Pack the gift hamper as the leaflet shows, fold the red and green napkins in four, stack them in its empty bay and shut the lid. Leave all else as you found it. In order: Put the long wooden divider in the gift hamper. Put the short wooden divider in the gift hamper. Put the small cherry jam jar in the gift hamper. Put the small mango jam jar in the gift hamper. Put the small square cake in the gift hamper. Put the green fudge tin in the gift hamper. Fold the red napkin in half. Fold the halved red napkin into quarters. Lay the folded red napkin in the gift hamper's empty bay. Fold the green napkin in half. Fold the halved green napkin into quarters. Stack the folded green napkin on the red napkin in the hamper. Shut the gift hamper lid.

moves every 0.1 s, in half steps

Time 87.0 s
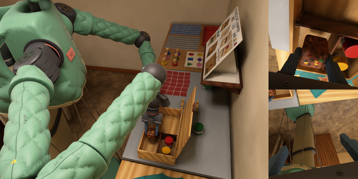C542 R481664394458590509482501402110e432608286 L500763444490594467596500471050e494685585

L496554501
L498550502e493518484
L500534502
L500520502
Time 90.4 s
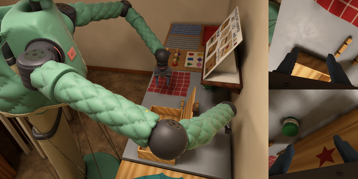C542 R568746437464589530435499424084e507637345 L526745532499599488600501494059e465648644

R525568581500514500500 L525476602509492498500
R523570581500512498500 L525476602508492500500
R522562575500510498500e527562592 L525476602508492500500
R513536544 L525476600508494500500
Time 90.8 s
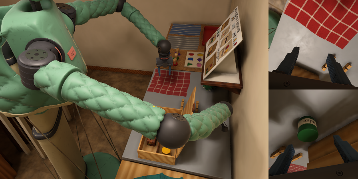C542 R575763456467588534428499431084e513649361 L533741557500600494600500500059e455642652

R503512515 L523476599508494500500
R499498496500502498500 L524476597506494499500e478480516
L520476588506494499500e485480511
L512484556
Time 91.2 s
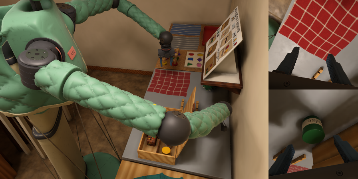C542 R576765459468588534427500432084e514650363 L538737577500600498600500504059e447636657

L504494521
hold
hold
hold
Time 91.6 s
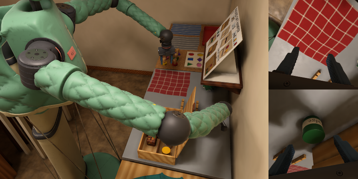C542 R576765459468588534427500432084e514650364 L539736582500600499600500505059e446635658

hold
R497494497 L497494495
R497494493 L495494493
R497496493
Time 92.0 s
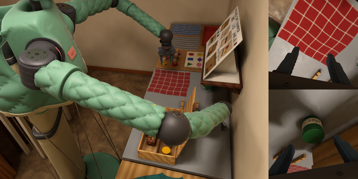C542 R576765459468588534427500432084e514650363 L539735581500600499600500505059e447635658

hold
hold
R498500500500500500497 L498496498
R493516505
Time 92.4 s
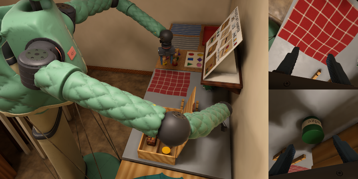C542 R576765458468588534427500432081e514650363 L538735581500600499600500505059e447635658

R489532512500500500497
R487540513e504538540
R489536512e504534538
R488534510e502534535
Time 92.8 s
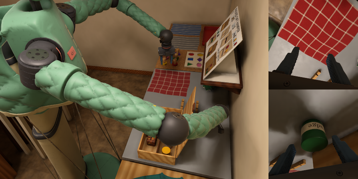C542 R573774461468588534427500432078e514655367 L538735581500600499600500505059e447635658

R486532509e501534533
R490518506e500524527
R496504501502500500497e503516523
Re502512519
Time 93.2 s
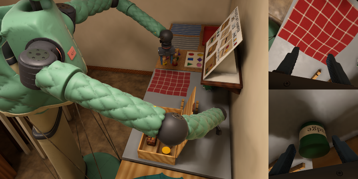C542 R572778462467588535427500432077e514658369 L538735581500600499600500505059e447635658

hold
R498496498500500500497
hold
R498496500500500498497
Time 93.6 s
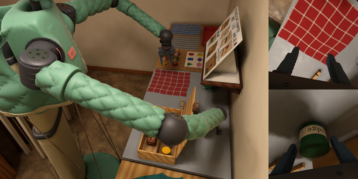C542 R572777462467588535427500432069e514658369 L538735581500600499600500505059e447635658

hold
R498496498500500500497
hold
R498498498500500500497
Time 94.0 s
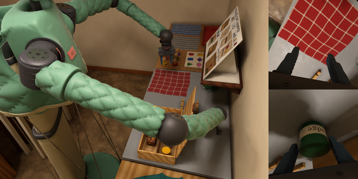C542 R572777463468588535427500432063e514658369 L538735581500600499600500505059e447635658

hold
R496496499500500500497
hold
R498496498500500500497
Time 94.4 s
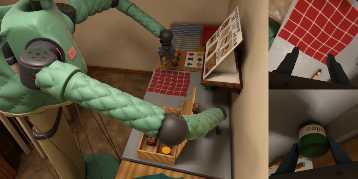C542 R572777463468588535427500432058e514658369 L538735581500600499600500505059e447635658

hold
R498498498500500500497
hold
R498498498500500500497
R498498498500500500497
R498498500500500500497
R496498499500500500497
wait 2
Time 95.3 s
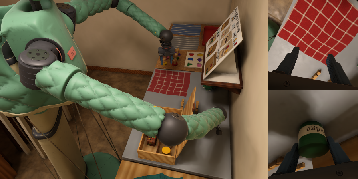C542 R572777463467588535427500432057e514658369 L539735581500600499600500505059e447635658

R496482481500500500497
R492468461
R489462430e487482456
R482468406e481480445
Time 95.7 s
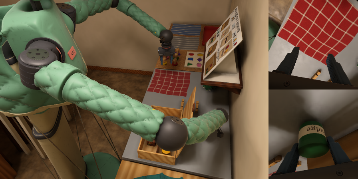C542 R571773455468588535427500432057e511654361 L539735581500600499600500505059e447635658

R481470391e475480437
R478470395500500500500e471484438
R474472396e467484437
R469470401e464484439
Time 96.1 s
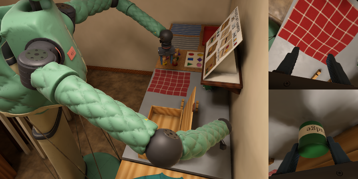C542 R567767433468588535427500432057e504648344 L538735581500600499600500505059e447635658

R467468400e462480438
R464466404e460480440
R458466405500498500500e458478441
R451464407500496500500
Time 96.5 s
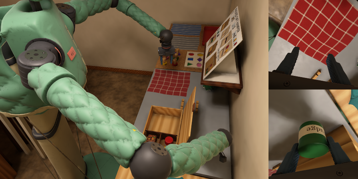C542 R558760410468588534428500431057e493641327 L538735581500600499600500505059e446636658

R444460410500494500500
R440462417500490500500
R433460422500486500500e450474450
R426458428500484502500e451474454
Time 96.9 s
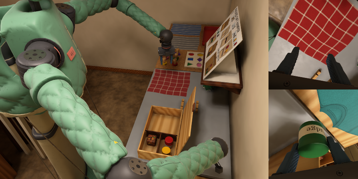C542 R544752392466588531433500426057e479635312 L538735581500600499600500505059e447635658

R417456439500480502500e448474456
R408460451500476502500e449474460
R403460466500470500500e456478468
R400462482500468500500e459484473
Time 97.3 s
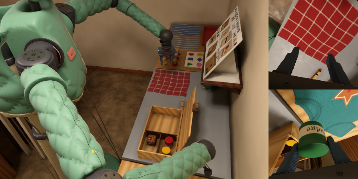C542 R525743383460588524449500414057e465628301 L538735581500600499600500505059e447636658

R400466498500464502500e471488481
R405472512500462502500e486490491
R412478528500462502500
R420484536500462502500
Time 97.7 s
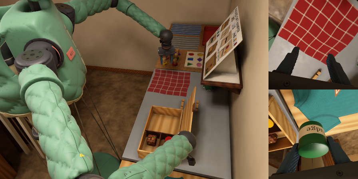C542 R505738386455588512474500404057e458625297 L538735581500600499600500505059e447636658

R431490544500462500500
R438496550500462500500
R447502554500464500500e554508532
R455506558500462502500e569508542
